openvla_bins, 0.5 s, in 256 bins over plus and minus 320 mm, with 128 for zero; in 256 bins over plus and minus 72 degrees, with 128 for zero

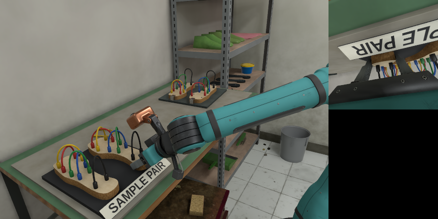R -70 161 775, -56 43 70, -61 35 -71, 63. Camera 490, -6 -92 -39

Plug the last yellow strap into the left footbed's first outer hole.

129 126 132 128 127 127 134
